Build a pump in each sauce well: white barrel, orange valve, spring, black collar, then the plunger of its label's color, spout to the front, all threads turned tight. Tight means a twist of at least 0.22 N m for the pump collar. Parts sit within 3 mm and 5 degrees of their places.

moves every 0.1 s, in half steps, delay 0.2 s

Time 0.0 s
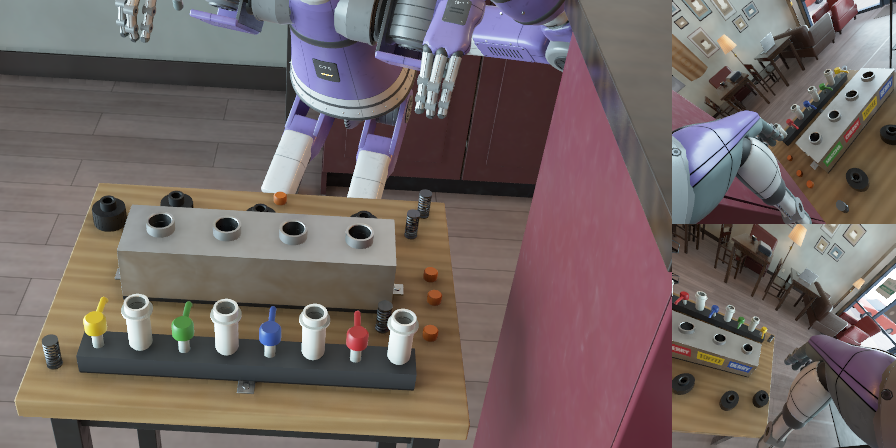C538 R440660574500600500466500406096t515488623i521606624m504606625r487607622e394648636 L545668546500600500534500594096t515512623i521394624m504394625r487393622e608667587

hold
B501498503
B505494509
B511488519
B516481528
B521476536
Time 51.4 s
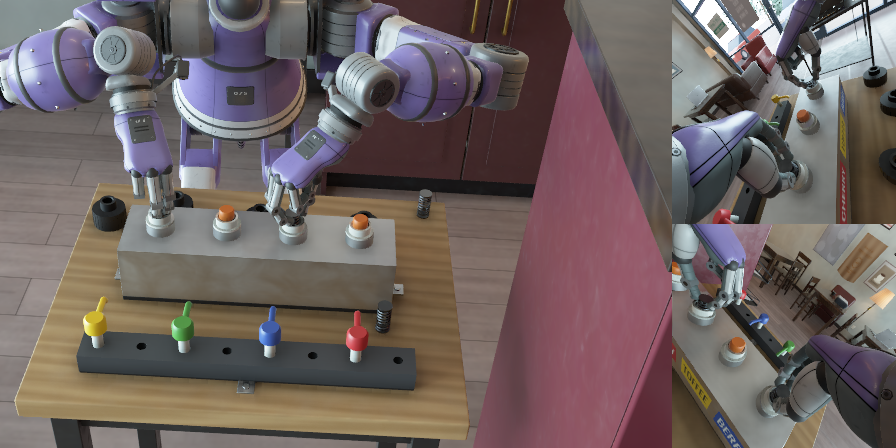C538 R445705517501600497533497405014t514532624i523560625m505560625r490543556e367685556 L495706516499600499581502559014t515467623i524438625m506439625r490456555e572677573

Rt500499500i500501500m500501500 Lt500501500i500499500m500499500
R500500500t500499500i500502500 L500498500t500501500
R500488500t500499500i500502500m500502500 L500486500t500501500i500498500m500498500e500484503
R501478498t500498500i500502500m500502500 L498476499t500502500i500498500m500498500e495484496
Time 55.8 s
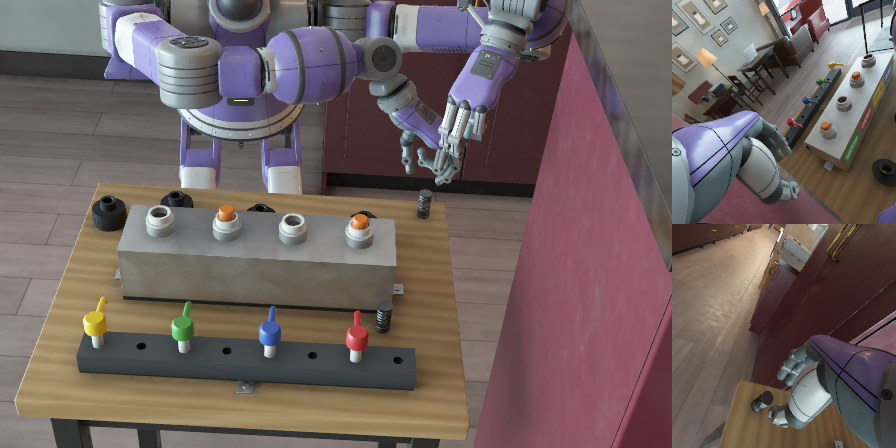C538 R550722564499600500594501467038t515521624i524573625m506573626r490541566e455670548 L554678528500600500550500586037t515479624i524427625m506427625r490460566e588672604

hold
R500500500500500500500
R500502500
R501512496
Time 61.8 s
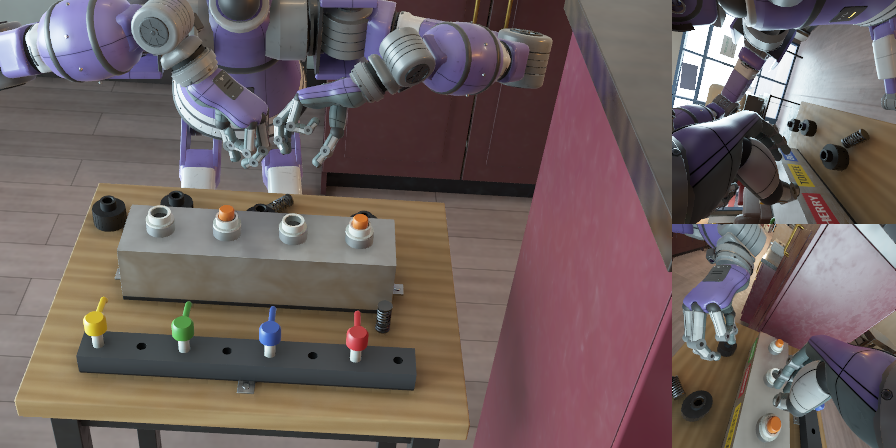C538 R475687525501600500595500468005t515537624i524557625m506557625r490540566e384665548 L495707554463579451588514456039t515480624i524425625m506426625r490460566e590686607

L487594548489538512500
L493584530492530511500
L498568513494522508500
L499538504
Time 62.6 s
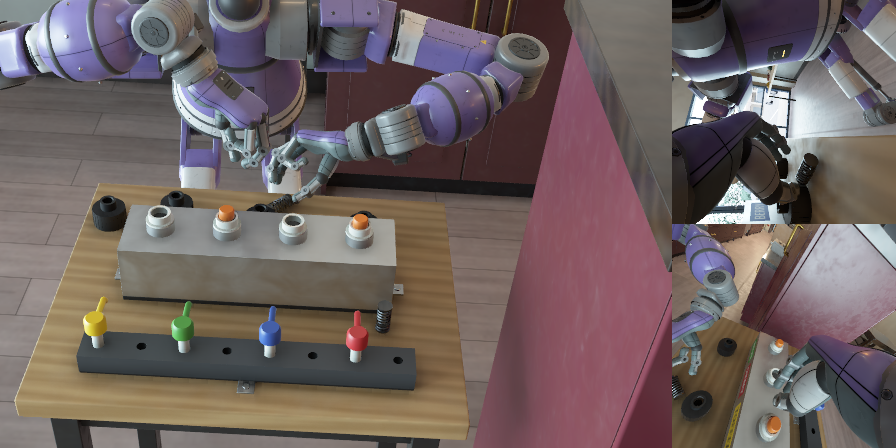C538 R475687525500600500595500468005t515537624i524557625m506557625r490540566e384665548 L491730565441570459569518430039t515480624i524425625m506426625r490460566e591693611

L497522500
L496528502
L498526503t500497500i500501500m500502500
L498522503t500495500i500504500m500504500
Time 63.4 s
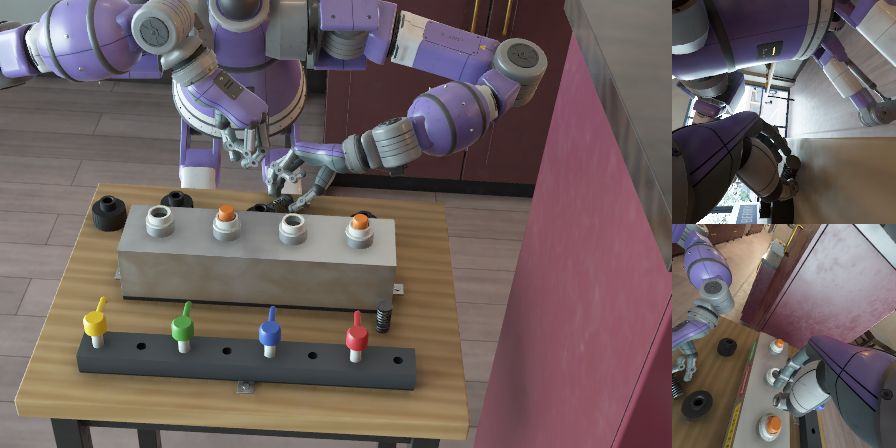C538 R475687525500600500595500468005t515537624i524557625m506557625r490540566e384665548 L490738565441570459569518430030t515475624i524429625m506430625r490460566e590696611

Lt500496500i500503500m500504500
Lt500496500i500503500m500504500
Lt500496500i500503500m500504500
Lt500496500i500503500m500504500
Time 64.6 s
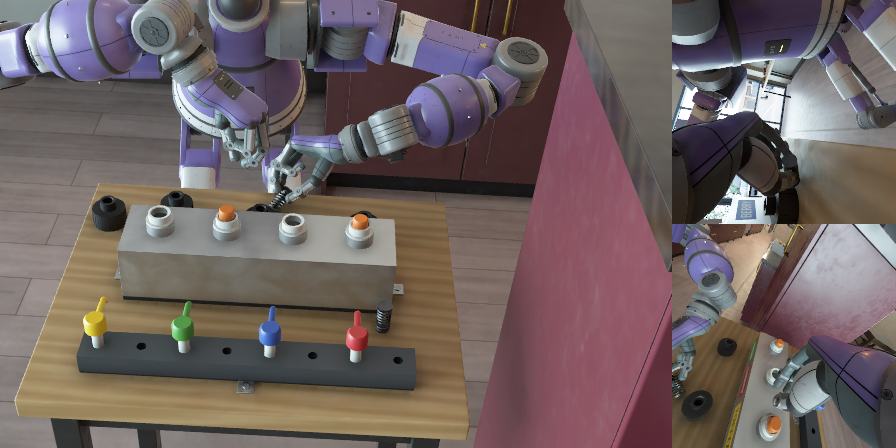C538 R475687525500600500595500468005t515537624i524557625m506557625r490540566e384665548 L490734565447575460573516433009t515463622i524434626m505444623r490460563e590695610

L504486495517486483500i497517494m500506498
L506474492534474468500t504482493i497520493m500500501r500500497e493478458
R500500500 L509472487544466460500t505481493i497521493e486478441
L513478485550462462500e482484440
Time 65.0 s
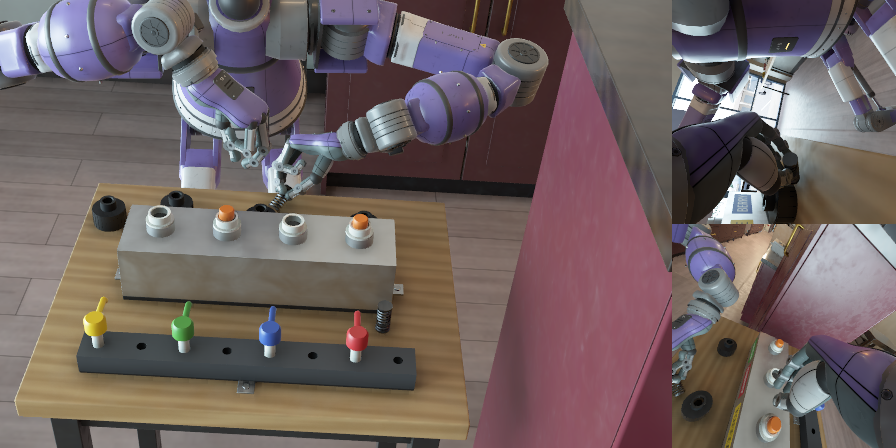C538 R475687525500600500595500468005t515537624i524557625m506557625r490540566e384665548 L491732565459585466580515442005t513461622i524434626m505450621r490460560e589693605

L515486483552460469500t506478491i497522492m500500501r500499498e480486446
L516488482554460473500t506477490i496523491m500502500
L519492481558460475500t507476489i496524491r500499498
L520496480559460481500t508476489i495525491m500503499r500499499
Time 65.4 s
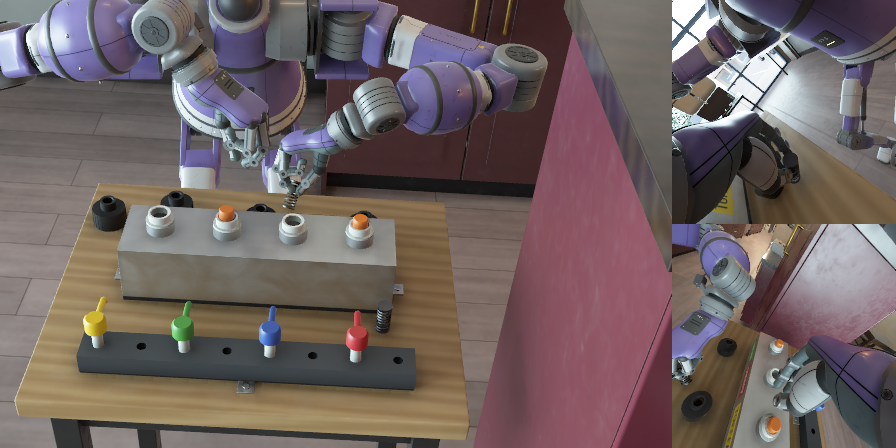C538 R475688525500600500595500468005t515537624i524557625m506557625r490540566e384665548 L496729562488599494596510472004t512460623i525434626m506449622r490459557e586689594

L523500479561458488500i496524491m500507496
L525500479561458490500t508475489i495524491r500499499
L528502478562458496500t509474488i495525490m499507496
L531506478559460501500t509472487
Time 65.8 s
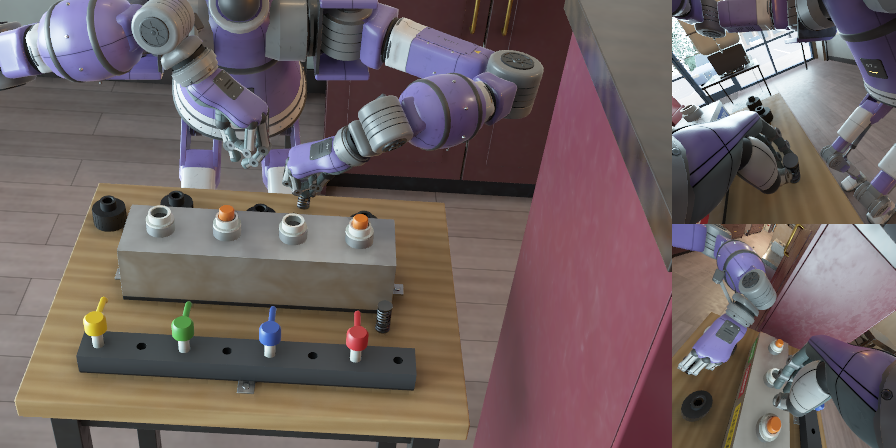C538 R475687525500600500595500468005t515537624i524557625m506557625r490540566e384665548 L501728560494593535600505505002t512461623i526435626m506452621r490458556e583690589

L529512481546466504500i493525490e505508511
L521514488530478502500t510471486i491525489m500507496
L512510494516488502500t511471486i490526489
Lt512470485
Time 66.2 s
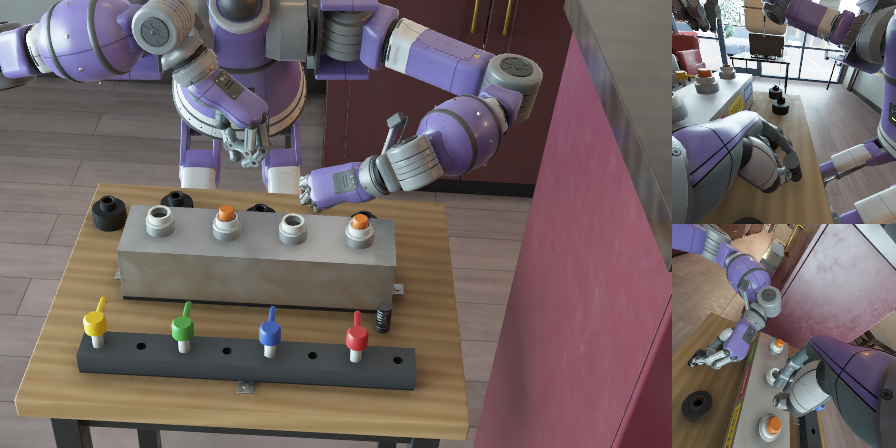C538 R475687525500600500595500468005t515537624i524557625m506557625r490540566e384665548 L506729557480576562595500530001t511460623i527436626m504452621r490457556e584692590

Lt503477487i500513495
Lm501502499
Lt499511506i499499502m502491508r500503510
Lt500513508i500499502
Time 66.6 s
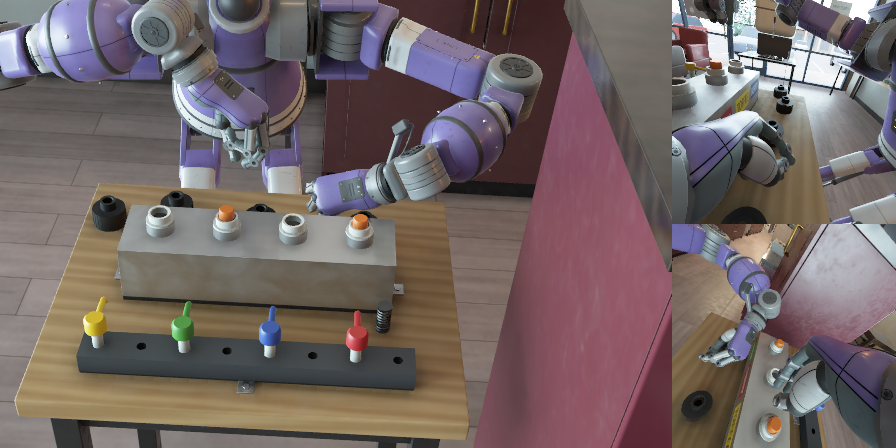C538 R475687525500600500595500468005t515537624i524557625m506557625r490540566e384665548 L506730557478574564595500532000t515443617i524446623m504458618r490457556e584692591

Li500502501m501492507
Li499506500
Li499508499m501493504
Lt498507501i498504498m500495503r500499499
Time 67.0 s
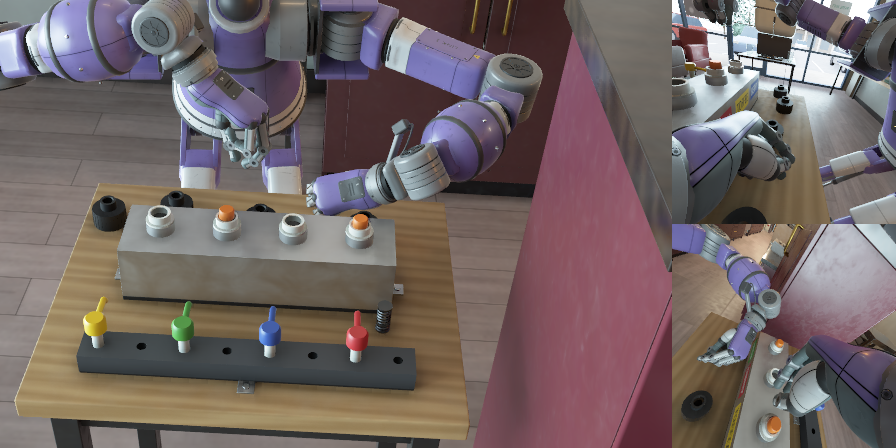C538 R475687525500600500595500468005t515537624i524557625m506557625r490540566e384665548 L506730557479574563595500532000t517447621i525443627m505457621r490460566e584692591

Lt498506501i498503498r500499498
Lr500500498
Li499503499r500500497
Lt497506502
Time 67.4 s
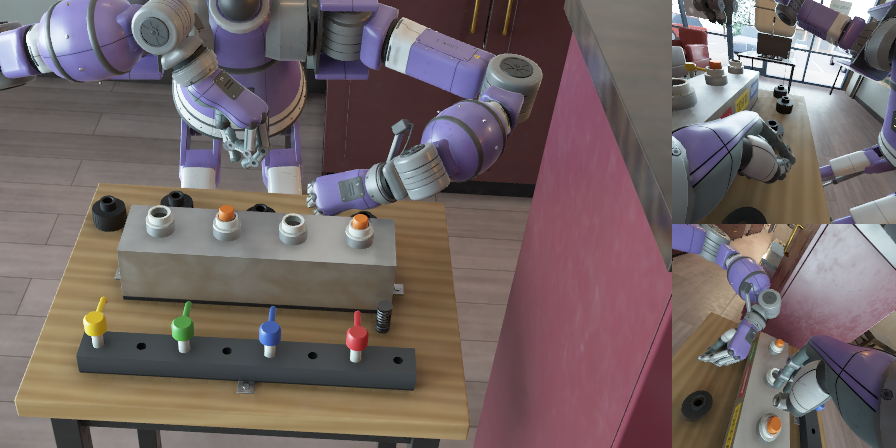C538 R475687525500600500595500468005t515537624i524557625m506557625r490540566e384665548 L506730557479574563595500532000t517448621i525443626m505457621r490459564e584692591

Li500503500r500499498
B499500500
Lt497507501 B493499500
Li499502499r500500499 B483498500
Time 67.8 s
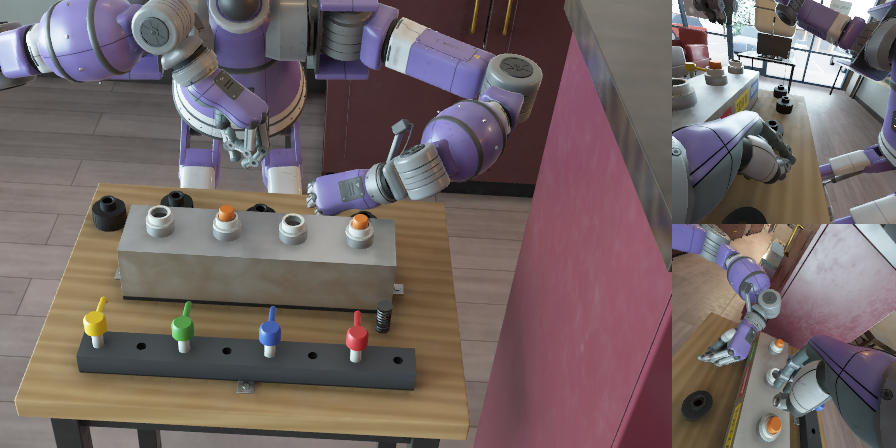C538 R475688525500600500595500468005t515537624i524557625m506557625r490540566e384665548 L506730557479574563595500532000t517448621i526444627m505457621r490459561e584692591

Lm500494504 B471497500
B460496500
B450494500
Li500501500 B443493500
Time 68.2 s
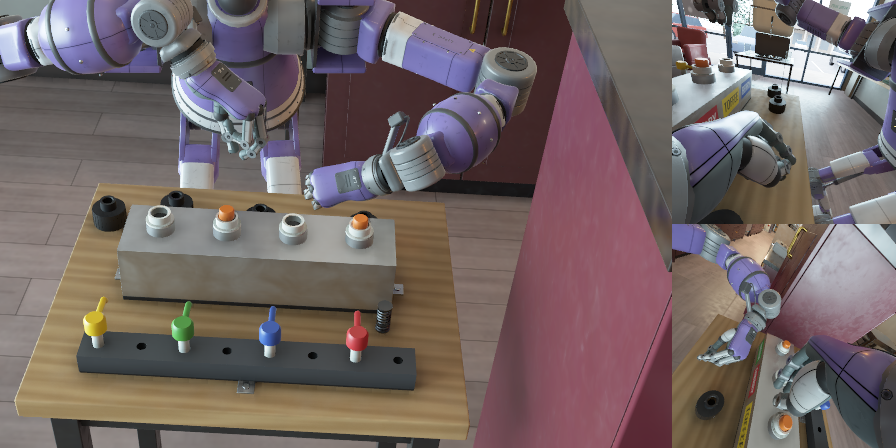C538 R473688535500600500595500468005t515537624i524557625m506557625r490540566e382665559 L504730567479574564595500532000t517449620i525444626m505458621r490459560e582692601

B437493500
B434493500
B434493500
B434493500
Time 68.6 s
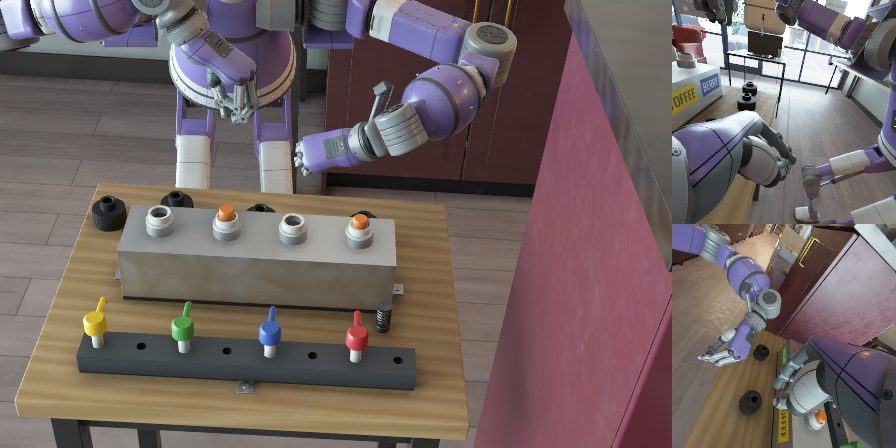C538 R468687561501600500595500468005t515537624i524557625m506557625r490540566e377665584 L499730593479574563595500532000t517450620i526444626m505458621r490459560e576692627

B438493500
B444493500
B451494501
B459495501
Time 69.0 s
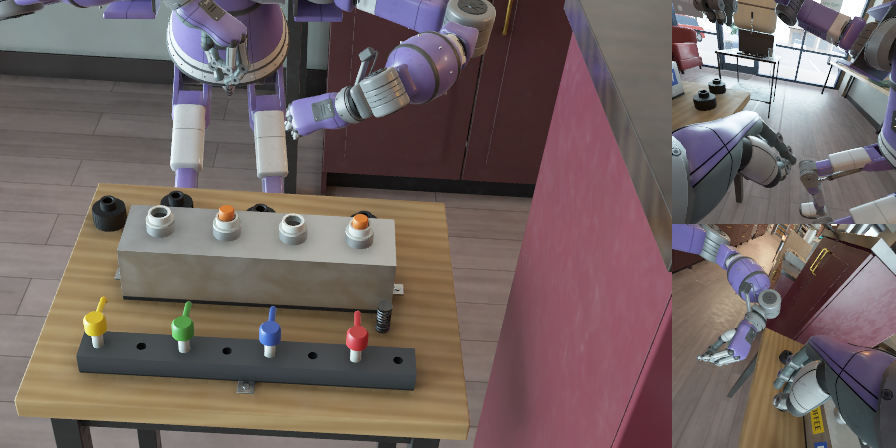C538 R462687588501600500595500468005t515537624i524557625m506557625r490540566e371665611 L493730620479574563595500532000t517450620i526444626m505458621r490459560e571692653

Lm499493504 B470497500
B481498499
B492499500
hold
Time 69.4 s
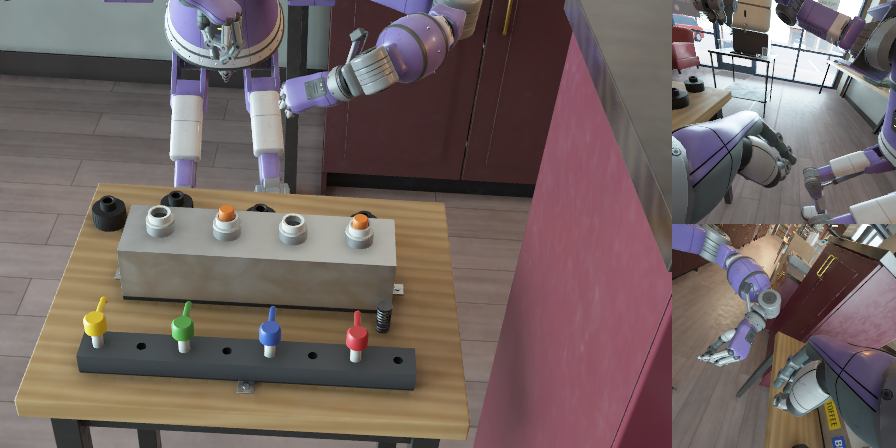C538 R459687602501600500595499468005t515537624i524557625m506557625r490540566e368665624 L490729634479575563595500532000t516450620i526445626m505457622r490459560e568692667

hold
hold
Lt498505501m500496502
hold
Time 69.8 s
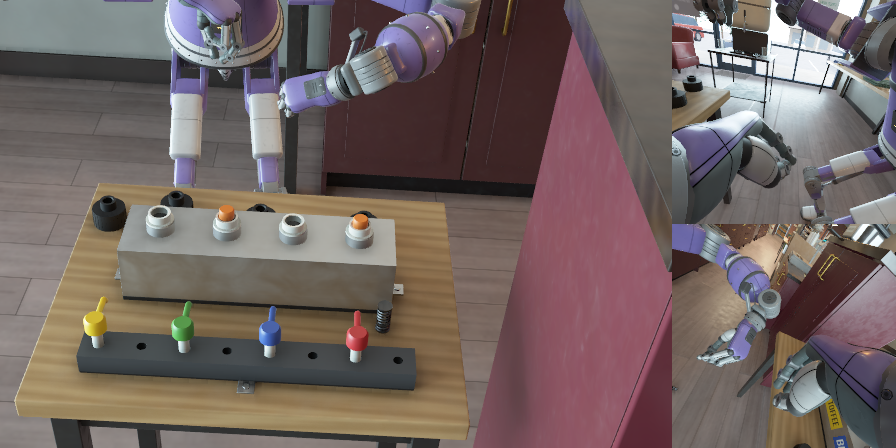C538 R459688601500600500595500468005t515537624i524557625m506557625r490540566e368665624 L490730633479574563595500532000t516450620i526445626m504455623r490459560e568692667

hold
Li499501500
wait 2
R500502500 L500502500
R500510500e503522492 L500508500e500522500
R500518500e507542488 L500518500e499542502
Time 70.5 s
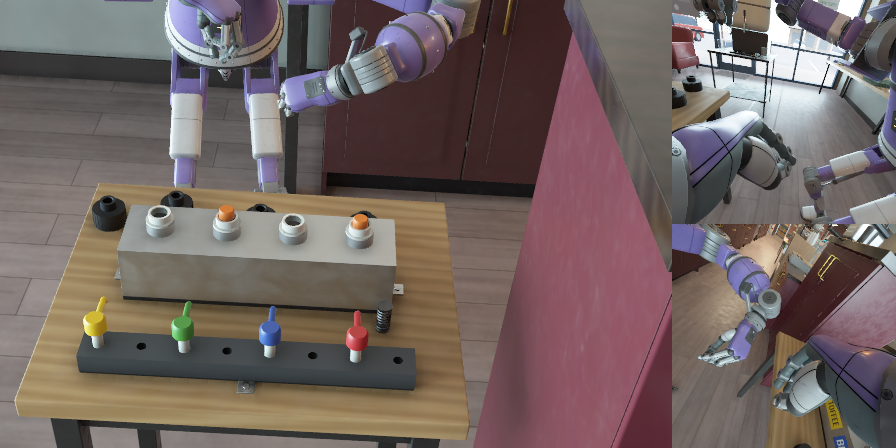C538 R459687601500600500595500468005t515537624i524557625m506557625r490540566e368665624 L490730634479574563595500532000t516451620i525445627m505455623r490459560e568693667

R501528498e509554484 L500528500e500552500
R501534498e509558484 L501534498i499501499e498556499
R498546499e506566485 L500544500e498562499
R498552499e505568484 L500552500e498564499
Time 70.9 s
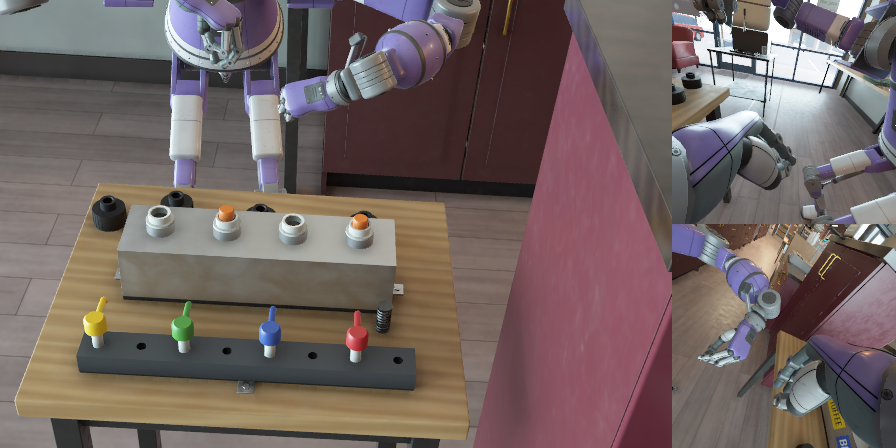C538 R459692601500600500595500468005t515537624i524557625m506557625r490540566e370676621 L490734633479574563595500532000t516451620i525445627m505455623r490459560e568703668

R501554498502500501500e506568485 L500554500502500501500e500566497
R501548498e506562485 L500548500i500502500e500562497
R500544500e505558486 L500544500e500558497
R500540500e504552488 L500538500e501552496
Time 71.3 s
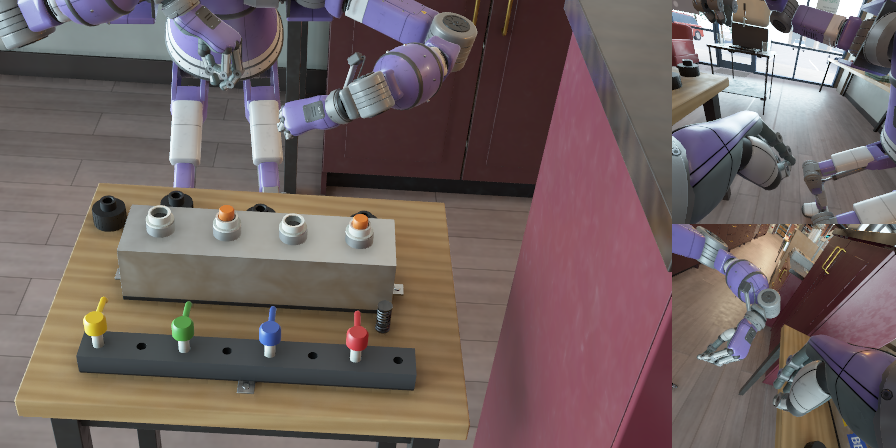C538 R459703601500600501595500468005t515537624i524557625m506557625r490540566e371690618 L490745633478574564595500532000t516451619i524445626m505455623r490459560e568716667

R500540500e505552486 L500540500e501552496
R500540500e505552486 L500540500e502552497
R500544500e503554485 L500544500e501554496
R501540498e503552485 L500540497e502552494
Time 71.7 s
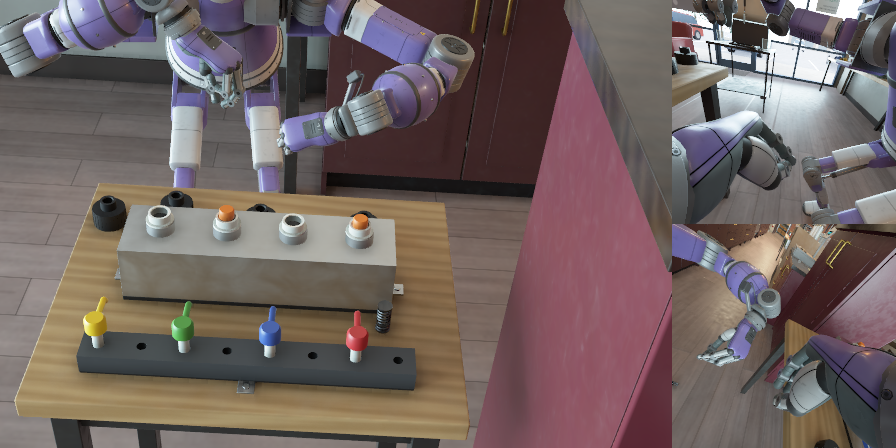C538 R459712601500600501595500468005t515537624i524557625m506557625r490540566e372701615 L490754633478574564595500532000t516452620i525445626m505455623r490459560e568728667

R500544500e505556484 L500544500i499502499e502556494
R500544500e505558484 L500546500e504558495
R500546500e505558484 L500546500e504558495
R501542498e507554483 L500542500e502556494
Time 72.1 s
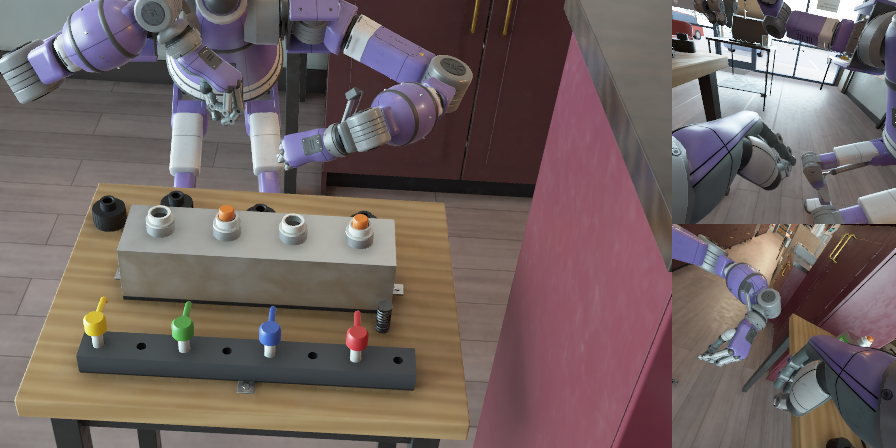C538 R459721601500600501595500468005t515537624i524557625m506557625r490540566e373713612 L490763633478574564595501532000t516452620i525445626m505455623r490459560e569739666

R500540500e506552485 L500542500e502554494
R500540500e506550485 L500540500e504550495
R500542500e505554484 L500542500e504552495
R500540500e506550485 L500540500e504552495
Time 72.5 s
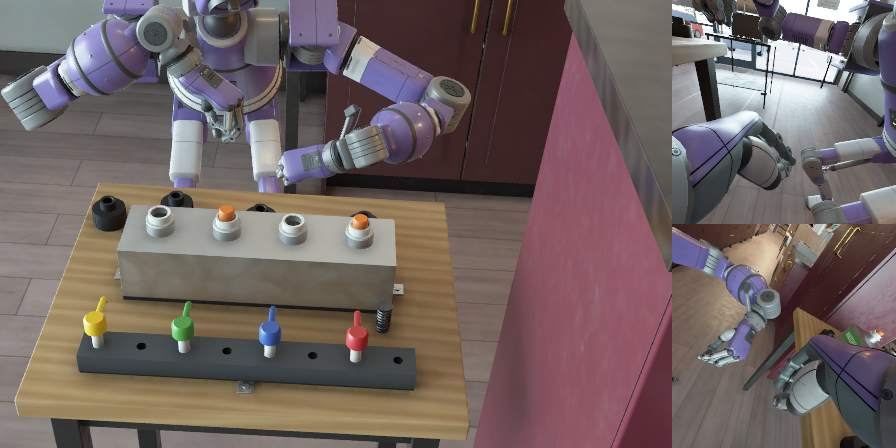C538 R459731601500600501595500468005t515537624i524557625m506557625r490540566e374724608 L490773633478574564595500532000t516452620i525445626m505455623r490459560e570751665

R499544502e505552484 L500542500e502554494
R499544502e506554485 L500544500e501556496
R502540501e506548485 L500542500e502550497
R502538501e505546486 L500540500e502548497
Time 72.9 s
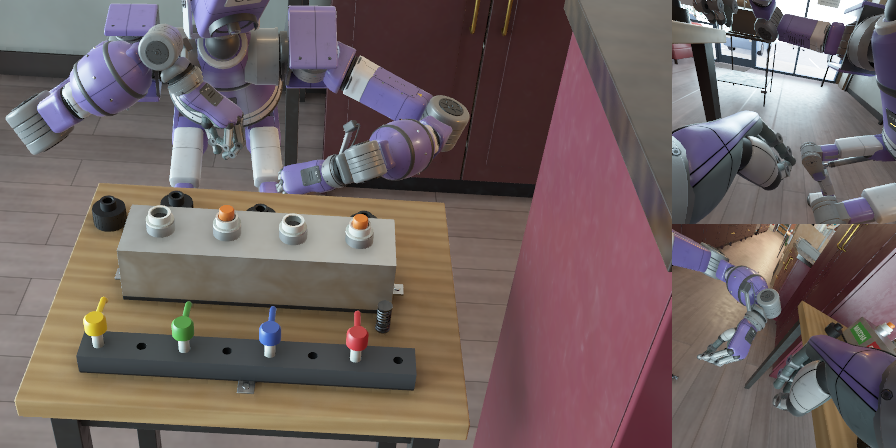C538 R459740601500600501595500468005t515537624i524557625m506557625r490540566e375736605 L490781633478574564595500532000t516452620i525445626m505455623r490459560e570762664

R500540503e505548486 L500540500e502550497
R499542502500500500500e505550486 L499542502e500552497
R499538502e505546489 L499538502498500499500e498548499
R499534502e504542491 L500534503e498544499
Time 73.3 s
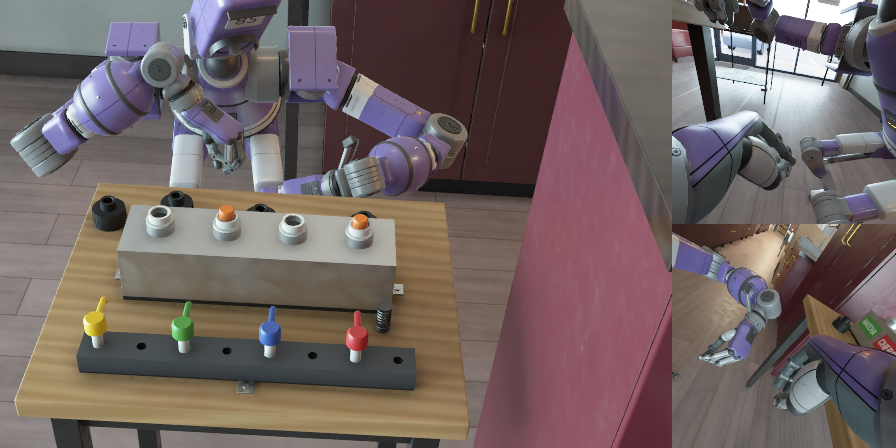C538 R459748601500600501595500468005t515537624i524557625m506557625r490540566e377745602 L490790633478574564595501532000t516452620i525445626m505455623r490459560e571773663

R502524501e506532492 L502526501e498534499
R502516501e506522495 L500518500e497526500
R500510500e504514498 Le496516499
L500504500t498504501
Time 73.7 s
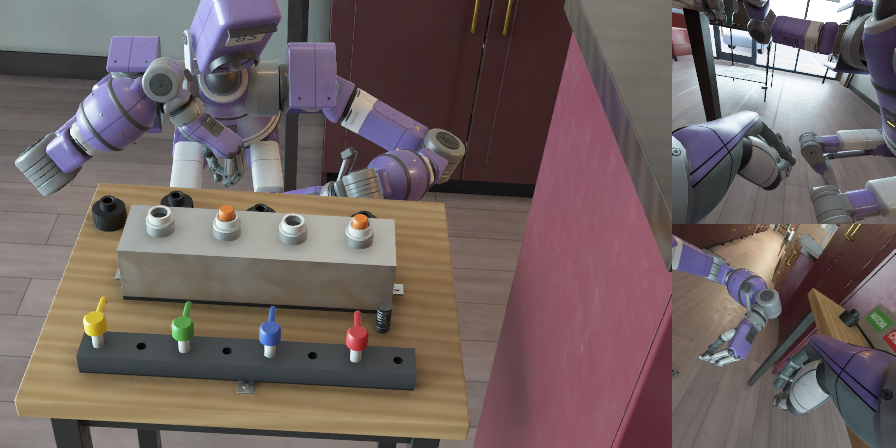C538 R459754601500600501595500468005t515537624i524557625m506557625r490540566e378752601 L490797633479574563595500532000t516452620i525445626m505455623r490459560e570780663

R500502500 L500502500
hold
hold
L501526498498490499500m499496502
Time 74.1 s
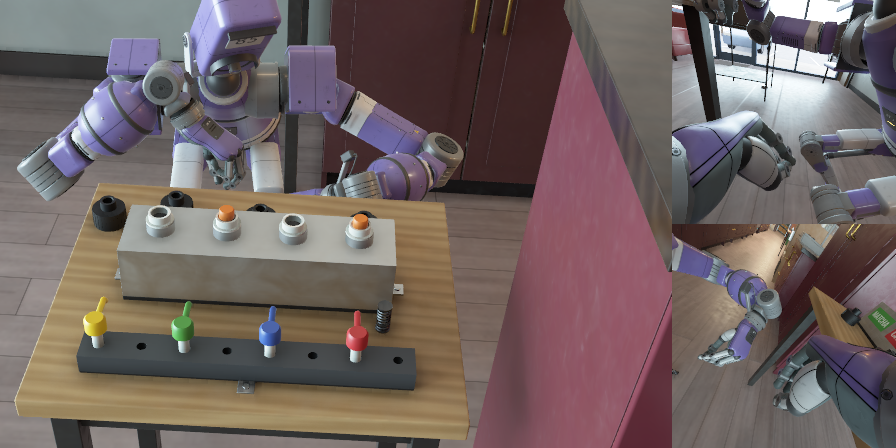C538 R459755601500600501595500468005t515537624i524557625m506557625r490540566e378753600 L490797633478574563595500532000t516452619i525445626m505455623r490459560e570781664

R500500500498500499500 L502556494494478498500t498510503i500497500m499491503r500500501
L506588482489462495500t498523504i501487501m500479504r500501504
L510608465484448491500t498531503i501479501m500473503r500501505
L521618454482438487500t499524501i500484500m501481500
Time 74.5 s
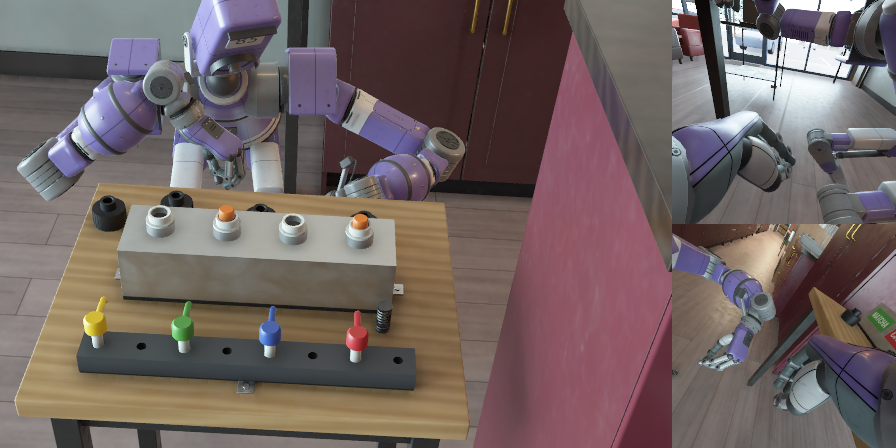C538 R459755601501600500595499468005t515537624i524557625m506557625r490540566e378753601 L490808631471577557589500546002t515461622i525442626m504445626r490459562e572780671

L532618446482432484500t500513500i499489499m501487499r500500502
L546616444484428481500
L556606447485428479500
L565596456487432481500t500499501m501499500
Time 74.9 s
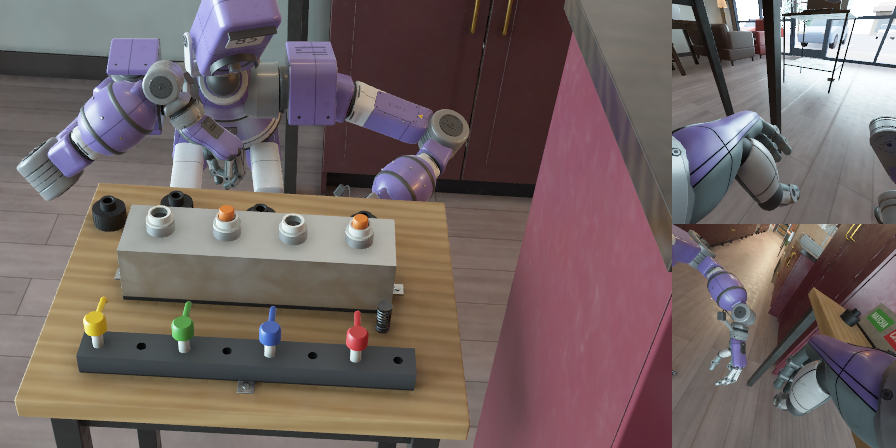C538 R459755601501600500595499468005t515537624i524557625m506557625r490540566e378753601 L496833620459586530558499582045t514484623i524424626m505424626r490460566e575775682

L569590463490434480500e485544548
L578590475494432478500t501499501e464582573
L594596487496424475500m500500499e444602593
L601592504499424474500t501499500m501501499e425602599
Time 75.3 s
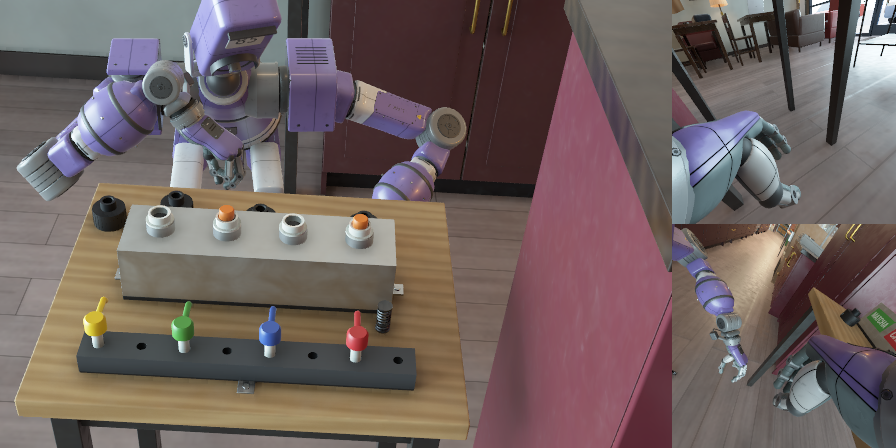C538 R459755601501600500595499468005t515537624i524557625m506557625r490540566e378753601 L511853611464593506513499599045t514484624i524423626m506423626r490460566e571783691

L604596524503422472500t500499500e406602598
L596590545506426475500e394590584
L590592563510426475500e387580576
L577588578513428479500e387566563
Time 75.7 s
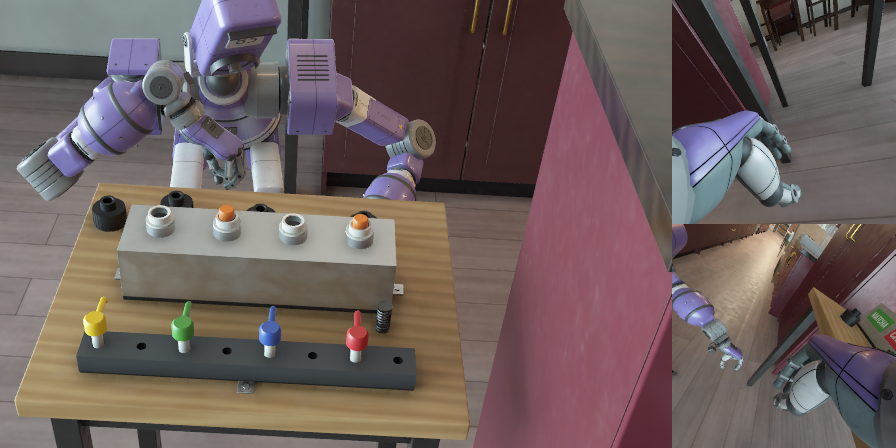C538 R459755601501600500595499468005t515537624i524557625m506557625r490540566e378753601 L532872615481598492461500592044t515483624i524423626m507424625r490460566e554802710

L563584590514430481500e389554550
L547584601515432483500e392544540
L533580608517438487500
L517580612518442489500
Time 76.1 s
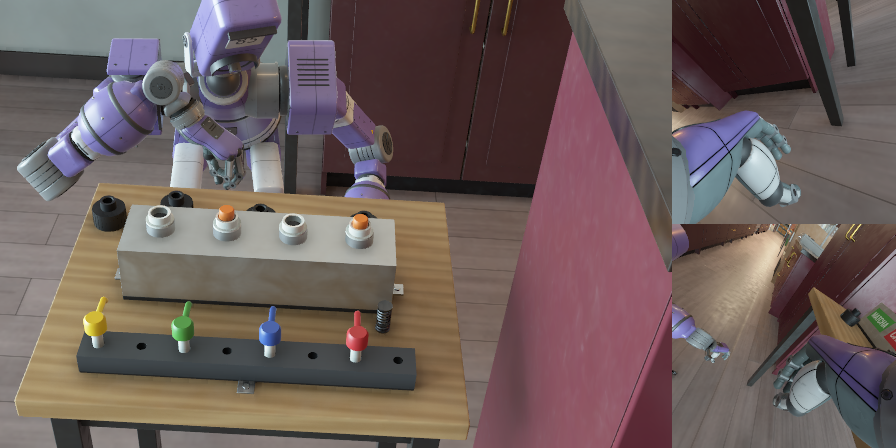C538 R459755601501600500595499468005t515537624i524557625m506557625r490540566e378753601 L546890634497600497421500562044t515483624i524423626m507424625r490460566e532813721

L503580614517444490500
L487580612515450493500e432516505
L473584612515456496500e461510499
L462588596510470497500e484510491
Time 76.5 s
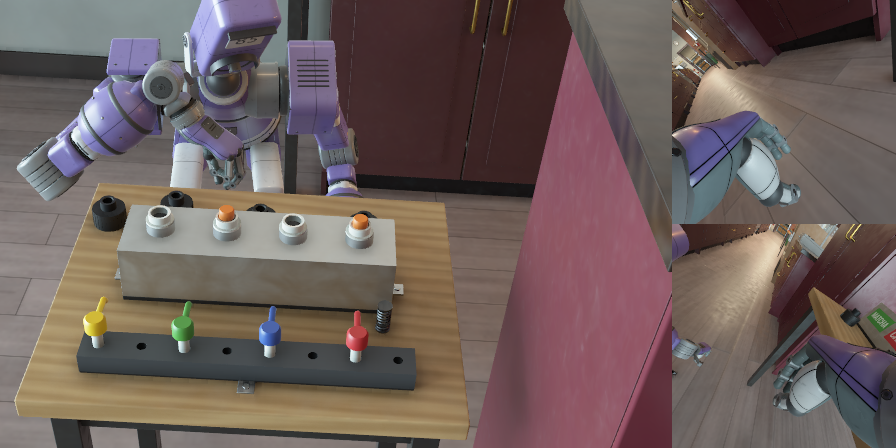C538 R459755601501600500595499468005t515537624i524557625m506557625r490540566e378753601 L548907658502600509404499527044t515483624i524423626m507424625r490460566e515818724

L452596579504486498500e496512482
L454586560503496500500e498514476
L466562540e492514477
L479536522
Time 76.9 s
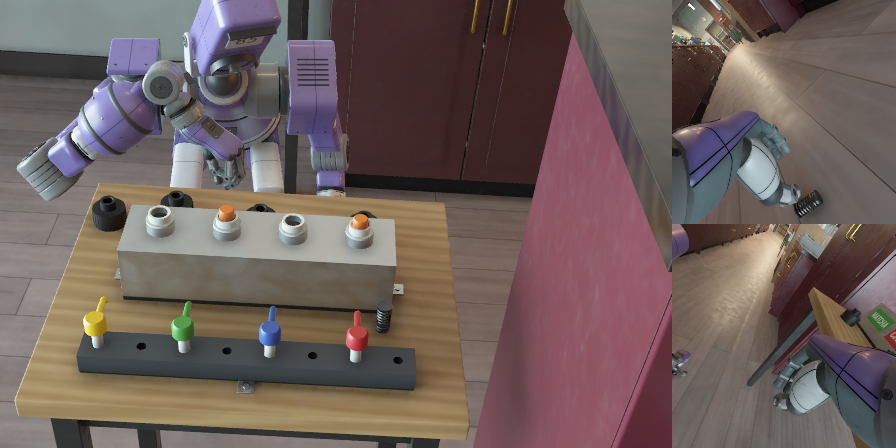C538 R459755601501600500595499468005t515537624i524557625m506557625r490540566e378753601 L539926676502599514401500514044t515483624i524423626m507424625r490460566e512820721

L490514510
hold
hold
hold
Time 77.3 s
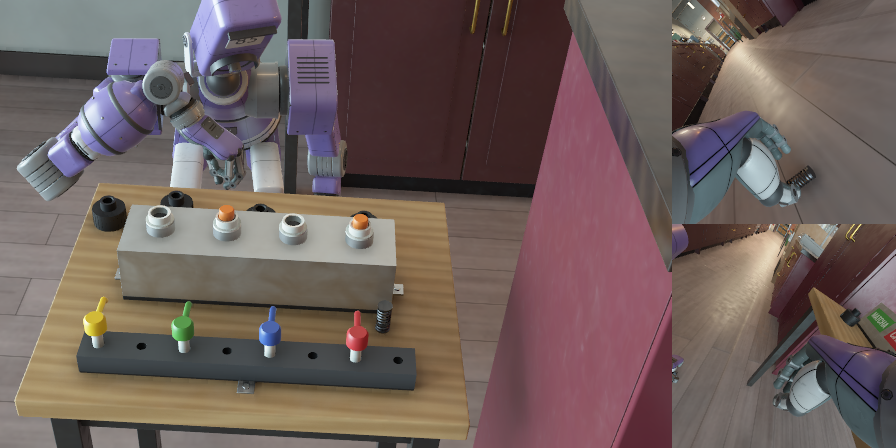C538 R459755601501600500595499468005t515537624i524557625m506557625r490540566e378753601 L536930679502599514401500514044t515483624i524423626m507424625r490460566e511821719

hold
hold
L503500500
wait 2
L500502500i499502499
L500516500t500498500i499503499m499501500
L500530500t501493499i499505499m499504499r500500499e506512472
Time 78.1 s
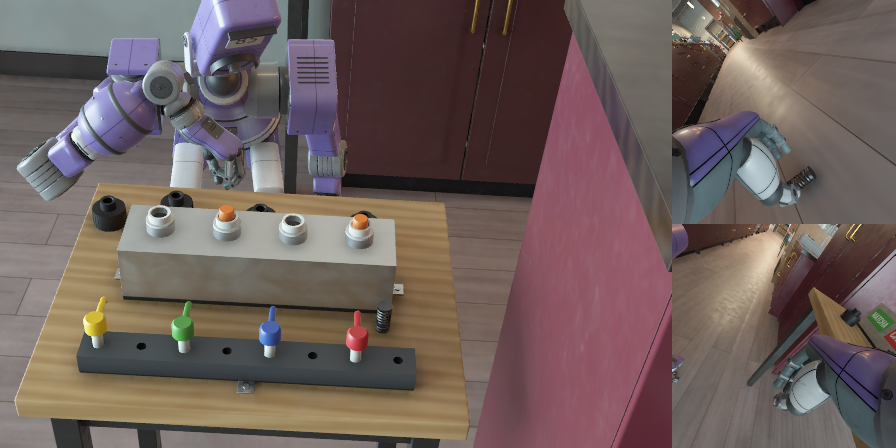C538 R459755601501600500595499468005t515537624i524557625m506557625r490540566e378753601 L536930679502599514401500514044t515483624i524424626m507424625r490460566e511821719

L500540500t500499500i500500501m500501500r500500501e511516461
L504540501t500493499i500503500m500503499r500500499e505518456
L502538501t499502501i500499501m500499501r500500501e495516459
L500530500i500499500
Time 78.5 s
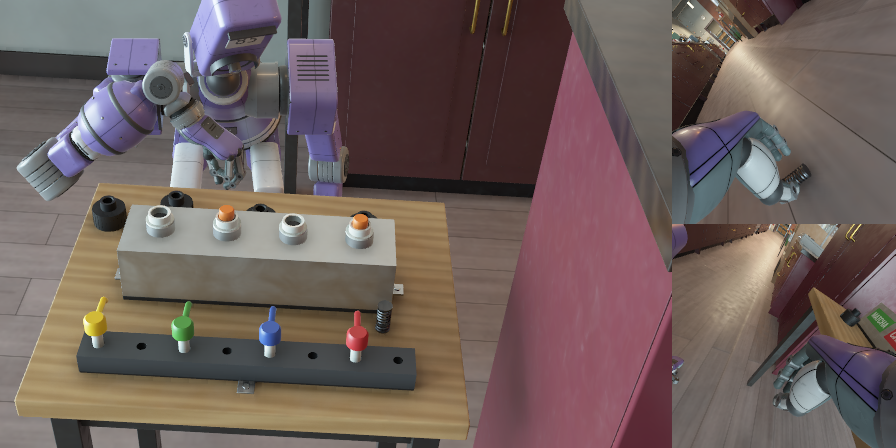C538 R459755601501600500595499468005t515537624i524557625m506557625r490540566e378753601 L536937679502599514401500514038t515479624i523426625m506426625r490460566e512825712

L500522500t500504501
L500512500
L499508502
L500504500
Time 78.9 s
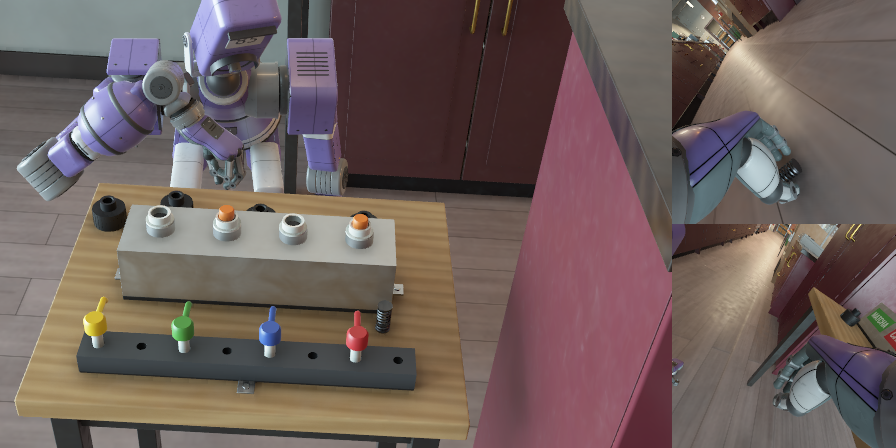C538 R459755601501600500595499468005t515537624i524557625m506557625r490540566e378753601 L537943679502599514401500514040t515480625i523426626m506425626r490460566e511827706

L500502500
hold
hold
hold
Li501500500
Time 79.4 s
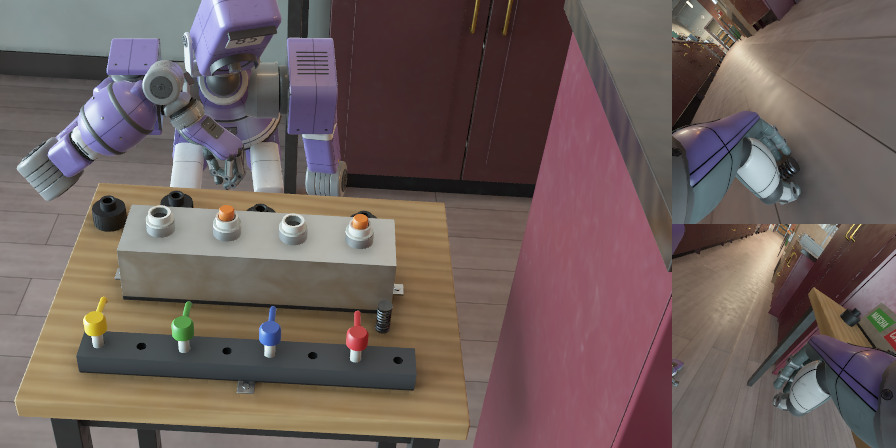C538 R459755601501600500595499468005t515537624i524557625m506557625r490540566e378753601 L537943679502599514401500514040t515481625i524426625m506425626r490460566e511827705

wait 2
Lt500493500i500506500m500506500
Lt500488500i500511500m500512500
Lt500487500i500513500m500513500
Lt500488500i500513500m500512500
L497502500t500496499i499503499m500502499r500500499
L497502500t501488496i498505498m500504497r500500497
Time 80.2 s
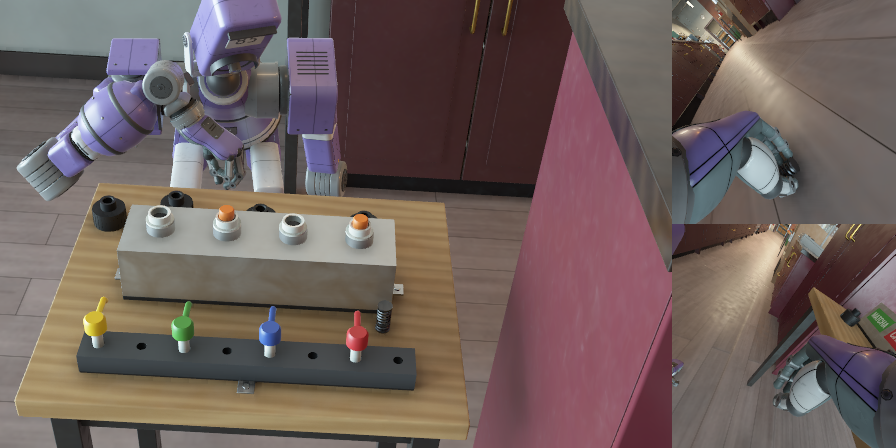C538 R459755601501600500595499468005t515537624i524557625m506557625r490540566e378753601 L537943679502599514401500514019t515470625i524435626m506436626r490460566e511827705

L497502500500500500500t502480492i498507496m500508495
Lt502480492i499509496r500500497
L500498500t502479493i499512497m499512496r500500497
L500494500m499512495r500500497
